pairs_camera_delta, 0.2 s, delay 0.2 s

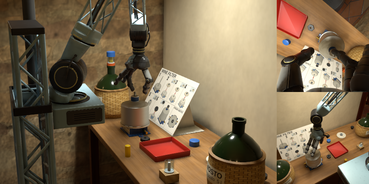R 1 -19 2008, 0 96 28, -78 -18 60, 55, tips 0 -40 176, 30 125 156, 0 38 178, -30 125 157. Camera 774, 0 -96 -27

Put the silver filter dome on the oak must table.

position x=-15 y=-38 z=+34 rotation rx=-0.2 ry=+26.4 rz=+7.8 grip=+1 thumb thumb_x=+0 thumb_y=-1 thumb_z=+0 index index_x=+0 index_y=+1 index_z=+0 middle middle_x=+0 middle_y=+1 middle_z=+0 ring ring_x=+0 ring_y=+0 ring_z=+0
